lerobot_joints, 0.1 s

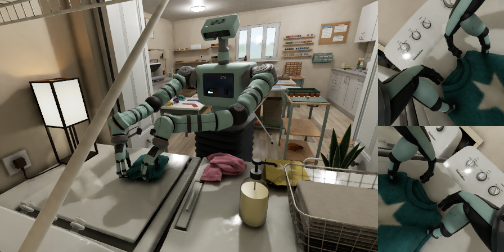R joints 62 21 -30 44 80 -75 4, 642 -133 45, -13 3 -99, 81 58 -9, 51, tips 13 7 104, 18 71 106, 3 71 105. L joints 68 10 -55 56 55 -80 85, 604 -29 45, -6 -11 -99, -100 -6 6, 55, tips 13 -6 104, 18 -73 105, 3 -73 105. Torso joints 344. Base. Camera 1011 471 470, -75 -56 -35, -58 82 -6
{"right_j1.pos": 61.9, "right_j2.pos": 21.5, "right_j3.pos": -30.0, "right_j4.pos": 43.9, "right_j5.pos": 79.7, "right_j6.pos": -74.6, "right_j7.pos": 4.0, "right_grip.pos": 64, "right_thumb_x.pos": 12.6, "right_thumb_y.pos": 7.5, "right_thumb_z.pos": 104.3, "right_index_x.pos": 18.0, "right_index_y.pos": 71.1, "right_index_z.pos": 105.7, "right_middle_x.pos": 3.3, "right_middle_y.pos": 71.4, "right_middle_z.pos": 105.4, "left_j1.pos": 67.9, "left_j2.pos": 9.9, "left_j3.pos": -54.7, "left_j4.pos": 55.7, "left_j5.pos": 55.3, "left_j6.pos": -80.4, "left_j7.pos": 85.1, "left_grip.pos": 68, "left_thumb_x.pos": 12.7, "left_thumb_y.pos": -5.8, "left_thumb_z.pos": 104.4, "left_index_x.pos": 18.0, "left_index_y.pos": -73.0, "left_index_z.pos": 105.3, "left_middle_x.pos": 3.3, "left_middle_y.pos": -73.0, "left_middle_z.pos": 105.1, "t1.pos": 344.2, "forward.pos": 0.0, "left.pos": 0.0, "turn_left.pos": 0.0}

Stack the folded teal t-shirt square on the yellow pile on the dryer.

{"right_j1.pos": 61.6, "right_j2.pos": 20.8, "right_j3.pos": -30.1, "right_j4.pos": 42.2, "right_j5.pos": 79.1, "right_j6.pos": -73.0, "right_j7.pos": 2.2, "right_grip.pos": 64, "right_thumb_x.pos": 12.7, "right_thumb_y.pos": 7.1, "right_thumb_z.pos": 104.3, "right_index_x.pos": 17.9, "right_index_y.pos": 71.3, "right_index_z.pos": 105.7, "right_middle_x.pos": 3.4, "right_middle_y.pos": 71.6, "right_middle_z.pos": 105.4, "left_j1.pos": 67.3, "left_j2.pos": 9.4, "left_j3.pos": -55.1, "left_j4.pos": 54.5, "left_j5.pos": 54.3, "left_j6.pos": -78.8, "left_j7.pos": 84.6, "left_grip.pos": 68, "left_thumb_x.pos": 12.7, "left_thumb_y.pos": -5.5, "left_thumb_z.pos": 104.4, "left_index_x.pos": 18.0, "left_index_y.pos": -73.3, "left_index_z.pos": 105.3, "left_middle_x.pos": 3.4, "left_middle_y.pos": -73.2, "left_middle_z.pos": 105.1, "t1.pos": 344.2, "forward.pos": 0.0, "left.pos": 0.0, "turn_left.pos": 0.0}
